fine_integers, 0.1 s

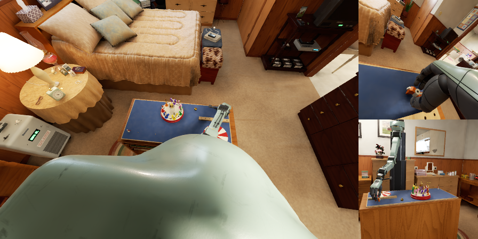R 740 -117 808, 6 -2 -100, 95 -31 6, 31, tips 19 31 149, 30 81 150, 9 81 150, -13 49 80. Base. Head 21 62. Camera 69 23 1726, 45 17 -88, 37 -93 0
73957,-11716,80844,25060,18157,594,3129,1910,3076,14889,3042,8123,15001,851,8106,15005,-1347,4863,7986,0,0,0,3742,10807

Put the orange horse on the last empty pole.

73953,-11711,80807,25054,18147,604,3023,1940,3136,14912,3042,8026,15000,850,8009,15004,-1346,4823,7927,21,-1,1,3724,10812
